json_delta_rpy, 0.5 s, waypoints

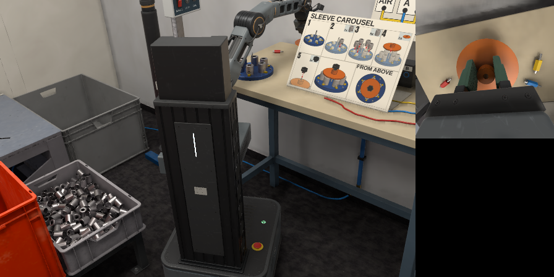R 613 -309 938, 37 -21 -91, -49 -87 0, 31. Base. Camera -1342 -443 1543, 82 29 -50, 28 -96 -9

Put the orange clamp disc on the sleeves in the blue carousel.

{"arm": {"position": {"x": -84.2, "y": 143.2, "z": 63.1}, "rotation": {"roll": 0.2, "pitch": 0.3, "yaw": 6.3}, "grip": 0.00}}
